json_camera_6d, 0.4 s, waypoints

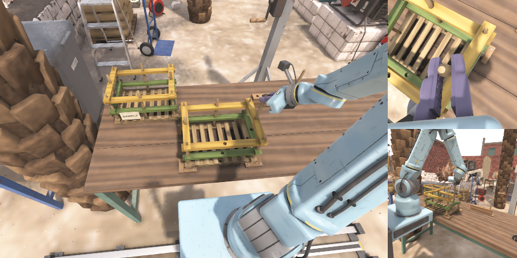R 249 -111 649, -55 -6 83, 70 -58 42, 10. Base. Head -6 54. Camera 756, 0 -58 -81
{"arm": {"position": [0.249, -0.111, 0.649], "rotation": [-0.458, -0.812, -0.361, 0.697, -0.581, 0.421], "gripper": 0.010}, "base": [0.000, 0.000, 0.000], "head": [-0.100, 0.950]}

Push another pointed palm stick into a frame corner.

{"arm": {"position": [0.249, -0.082, 0.689], "rotation": [-0.459, -0.812, -0.360, 0.697, -0.581, 0.420], "gripper": 0.000}, "base": [0.000, 0.000, 0.000], "head": [-0.100, 0.950]}
